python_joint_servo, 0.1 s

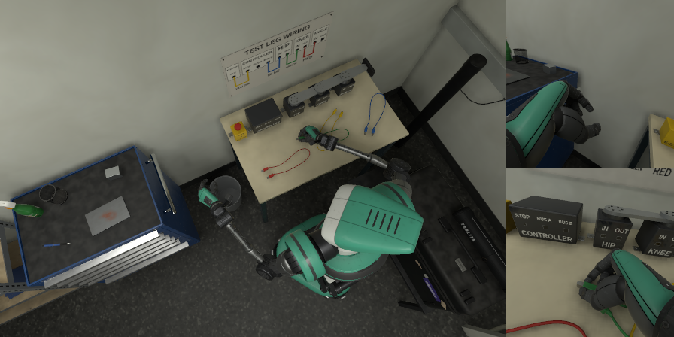R joints 33 43 -43 102 22 -48 74, 581 -140 14, 25 46 -85, 95 -27 13, 0, tips 19 34 124, 16 56 125, 7 44 70, -10 40 62, -21 40 57. L joints 7 22 28 122 33 -61 42, 530 400 200, 67 -38 -63, -67 -67 -31, 12, tips 15 -28 125, 15 -66 125, 6 -44 74, -10 -40 66, -22 -39 59. Torso joints 275. Base. Camera 35 339 1620, 31 -10 -95, -47 -88 -6
right.servo_j([0.583, 0.745, -0.751, 1.785, 0.390, -0.830, 1.291])
right.gripper.move(0.000)
right.move_thumb(0.019, 0.034, 0.124)
right.move_index(0.016, 0.056, 0.125)
right.move_middle(0.007, 0.044, 0.070)
right.move_ring(-0.010, 0.040, 0.062)
right.move_little(-0.021, 0.040, 0.057)
left.servo_j([0.128, 0.383, 0.485, 2.135, 0.568, -1.064, 0.739])
left.gripper.move(0.012)
left.move_thumb(0.015, -0.028, 0.125)
left.move_index(0.015, -0.066, 0.125)
left.move_middle(0.006, -0.044, 0.074)
left.move_ring(-0.010, -0.040, 0.066)
left.move_little(-0.022, -0.039, 0.059)
torso.move(0.275)
base.move(0.000, 0.000, 0.000)

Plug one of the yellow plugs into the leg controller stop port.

right.servo_j([0.585, 0.789, -0.722, 1.839, 0.433, -0.850, 1.288])
right.move_thumb(0.018, 0.057, 0.115)
right.move_index(0.021, 0.032, 0.114)
right.move_middle(0.007, 0.044, 0.068)
right.move_ring(-0.010, 0.040, 0.060)
right.move_little(-0.021, 0.040, 0.055)
left.servo_j([0.127, 0.383, 0.486, 2.138, 0.568, -1.065, 0.740])
left.move_index(0.016, -0.066, 0.126)
left.move_middle(0.006, -0.044, 0.075)
left.move_little(-0.021, -0.038, 0.060)
